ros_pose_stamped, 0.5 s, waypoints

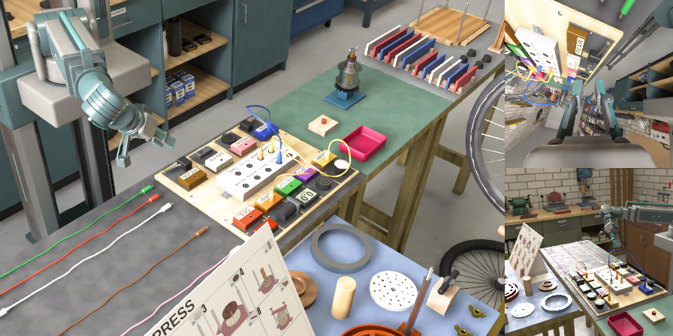R 510 -42 139, 2 66 -76, -93 -27 -26, 20. Camera 1369 -743 960, -49 60 -63, 75 66 5
pose: {position: {x: 0.5096, y: -0.0424, z: 0.1391}, orientation: {x: -0.774, y: 0.528, z: 0.186, w: 0.296}}
gripper: {position: 0.0200}

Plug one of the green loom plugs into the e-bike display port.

pose: {position: {x: 0.4916, y: -0.1364, z: 0.0443}, orientation: {x: -0.616, y: 0.627, z: 0.327, w: 0.347}}
